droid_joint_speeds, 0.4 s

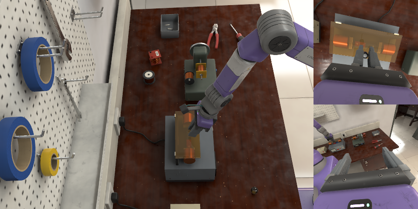R joints -1 11 -17 120 61 68 48, 405 -97 481, 20 92 -33, 98 -20 2, 94. L joints 95 26 4 112 36 -1 142, 20 659 177, 0 38 -92, 100 0 0, 18. Torso joints 372. Camera -809 678 1408, 61 8 -79, 2 -100 -8

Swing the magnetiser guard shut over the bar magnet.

[0.00, 0.01, 0.00, -0.01, 0.00, 0.00, 0.00, 0.00, -0.02, 0.00, -0.02, 0.00, 0.00, 0.00, 0.00, 0.62, 0.000]
